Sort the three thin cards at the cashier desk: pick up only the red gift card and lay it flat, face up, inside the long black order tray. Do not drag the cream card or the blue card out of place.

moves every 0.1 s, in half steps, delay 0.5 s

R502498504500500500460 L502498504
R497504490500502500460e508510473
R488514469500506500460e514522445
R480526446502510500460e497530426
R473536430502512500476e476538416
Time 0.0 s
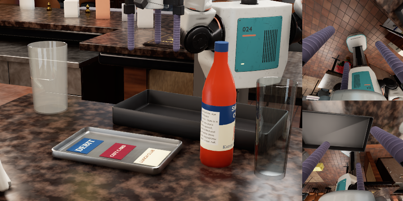C517 R502570569500600500408500461116e543492658 L638566588500600500408500461116e657501686

R470542422502512498500e466546411
R468542419502514500500
R468544417500514500500
R470548418500512500500
R470550420500510500500
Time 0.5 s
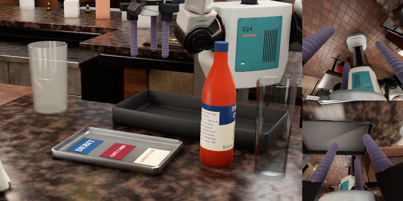C517 R498576558500600502406501467068e542498644 L638566588500600500408500461116e657502686

R472554422498510500500
R471556428498510500500
R476556438500508500500
R482556447498506500500
R485558459498504500500
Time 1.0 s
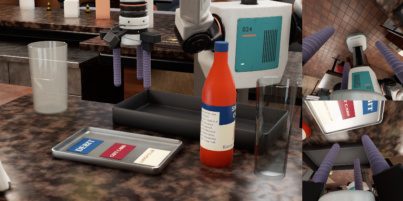C517 R489589534502600505402503479068e529515621 L638566588500600500408500461116e657501686

R490554473
R495542488
R500526498
R502510504
hold
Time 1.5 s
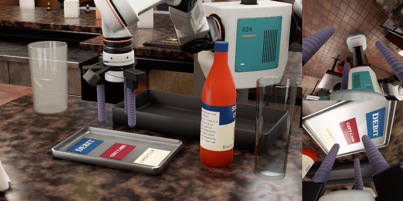C517 R482606517502600506401503485068e518539606 L638566588500600500408500461116e657501686

hold
hold
R502498504
hold
R504506506500502500500
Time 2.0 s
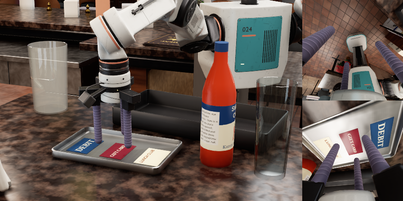C517 R481613515502600505401503486068e516544604 L638566589500600500408500461116e657501686

R504518506
R504520506
R504516506
R502512506
R502512506
R502510506
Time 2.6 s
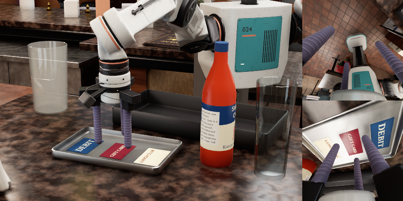C517 R481615515502600505401503486068e517545603 L638566588500600500408500461116e657501686

R502508504500500500500
hold
L500500500
R502508506
hold
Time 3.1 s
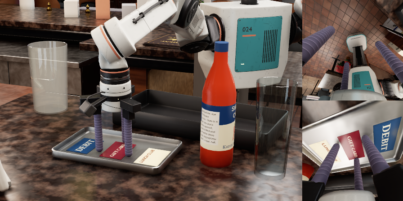C517 R481619515502600504401503486068e518545603 L638566589500600500408500461116e657501686

hold
hold
hold
R500508504502498500500
hold
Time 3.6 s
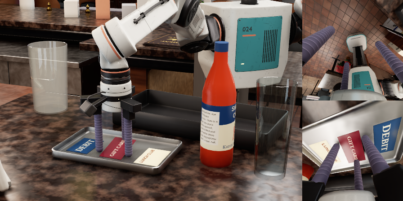C517 R481619515501600504401502486068e518544603 L638566589500600500408500461116e657501686

R502508506
hold
hold
hold
hold
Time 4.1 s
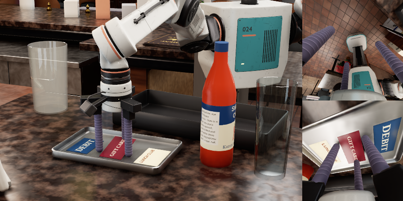C517 R481619515501600503401501485067e518545603 L638566589500600500408500461116e657501686

hold
R502506504504504498500
R504506504504506498500
R502508504502504498500
R502508506502502498489
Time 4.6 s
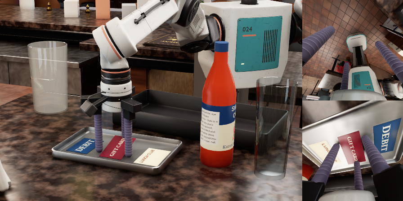C517 R481619515501600503401501485068e518544603 L638566589500600500408500461116e657501686

hold
hold
hold
R501504508
R501486508
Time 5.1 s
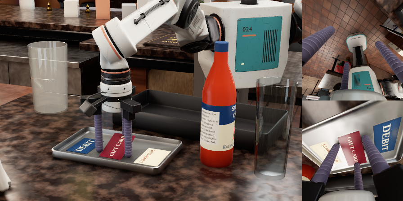C517 R481619514502600504401502488068e517546603 L638566589500600500408500461116e657501686

R503464510502500500492
R511438519
R516424527
R518436533
R520458534
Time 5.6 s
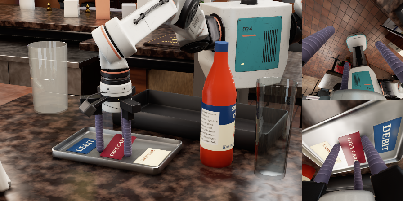C517 R481619514502600504401502488064e517545603 L638566588500600500408500461116e657501686

R512480521
R503494508
hold
hold
hold
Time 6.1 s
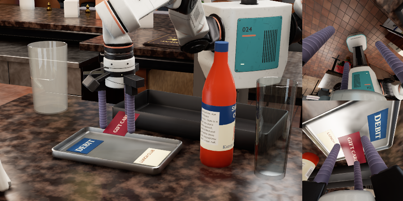C517 R484604519502600504401502488063e521532609 L638566589500600500408500461116e657501686

hold
R504494506
R503494508
R503496508
R504496506
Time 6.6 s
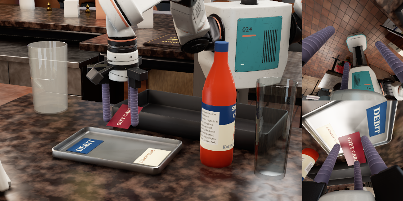C517 R485603521502600505401502488063e521531609 L638566588500600500408500461116e657501686

hold
hold
R516496525e523480510
R529494548498500500500e544452527
R537488565e551442540
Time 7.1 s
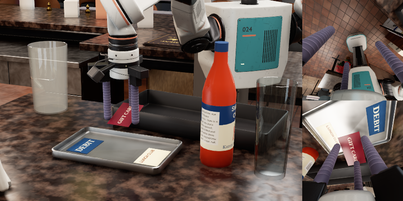C517 R485602521502600505401502488063e522530610 L638566588500600500408500461116e657501686

R543488575498500500500
R544492579
R546496582500500500500
R550498584
R554500588500502500500e560460559
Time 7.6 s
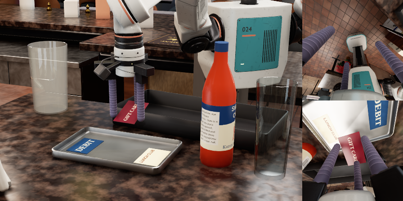C517 R490601530502600504401502488063e530520617 L638566588500600501408500461116e657501686

R555506592
R555514592500500500500
R546532580
R532554556
R518564531e517510489
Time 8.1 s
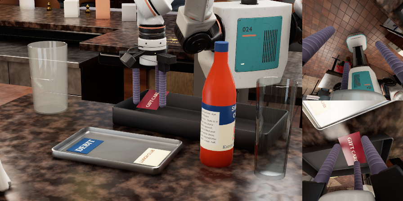C517 R504601552501600501401502489063e546504634 L638566588500600501408500461116e657501686

R509554513
R504538504
R502520504
R502508506
R502502506
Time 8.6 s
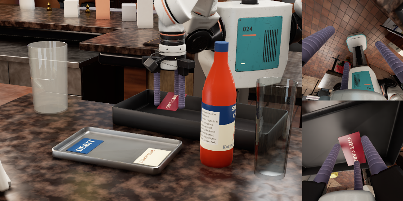C517 R515612570501600501401501489063e555500644 L638566589500600500408500461116e657502685

hold
hold
R500500500
hold
hold
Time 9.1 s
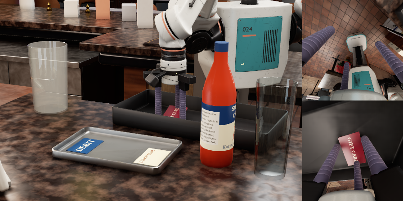C517 R515619570501600502401502489063e555501642 L638566589500600500408500461116e657501686

R502498504500500500517
hold
hold
hold
hold
hold
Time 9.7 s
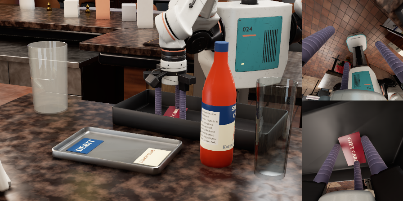C517 R515619570501600502401501489063e555501641 L638566588500600500408500461116e657501686

R500488502
R500470502
R502450502
R502432504
R502420504500500500536e508488529
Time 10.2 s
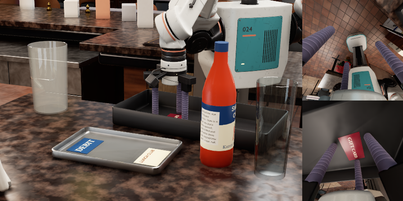C517 R515619570501600502401501489080e555501641 L638566588500600500408500461116e657501686

R502414504e508488527
R502422504
R500436502
R500458502
R500480502
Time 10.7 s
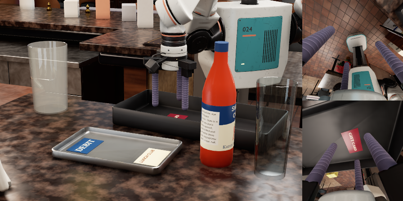C517 R515604570501600501401501489080e556498648 L638566588500600500408500461116e657501686

hold
hold
hold
hold
hold
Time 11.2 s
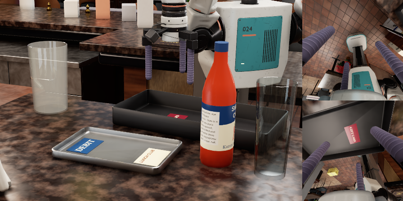C517 R515590570501600502401501489116e556495653 L638566588500600500408500461116e657501685

R500500502
hold
hold
R502498502
hold
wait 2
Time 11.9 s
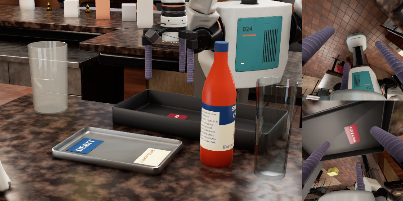C517 R515591570501600502401502489116e555495653 L638566588500600500408500461116e657501686

hold
hold
hold
hold
hold
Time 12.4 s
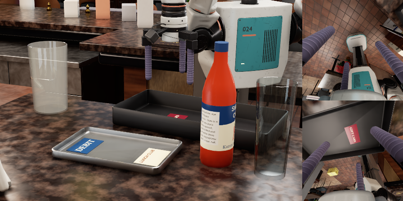C517 R515591570501600502401502489116e555495653 L638566588500600500408500461116e657501686

hold
hold
hold
hold
hold
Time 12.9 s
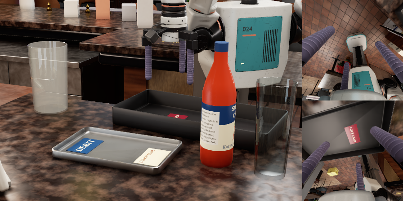C517 R515591570501600502401502489116e555495653 L638566588500600500408500461116e657501686

done
